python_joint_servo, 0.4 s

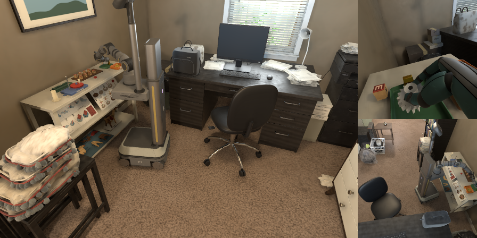R joints 30 62 -10 62 110 -45 -5, 512 -488 867, 52 -61 -60, -76 -65 0, 10, tips 13 22 105, 13 53 106, 6 37 55. Torso joints 497. Base. Camera -591 1682 1644, 11 -82 -56, -99 -13 0
arm.servo_j([0.516, 1.082, -0.167, 1.078, 1.914, -0.793, -0.088])
arm.gripper.move(0.010)
arm.move_thumb(0.013, 0.022, 0.105)
arm.move_index(0.013, 0.053, 0.106)
arm.move_middle(0.006, 0.037, 0.055)
torso.move(0.497)
base.move(0.000, 0.000, 0.000)

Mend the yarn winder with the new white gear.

arm.servo_j([0.414, 0.678, -0.158, 1.487, 1.812, -0.720, -0.089])
arm.gripper.move(0.000)
arm.move_thumb(0.014, 0.032, 0.103)
arm.move_index(0.014, 0.043, 0.103)
arm.move_middle(0.006, 0.038, 0.053)
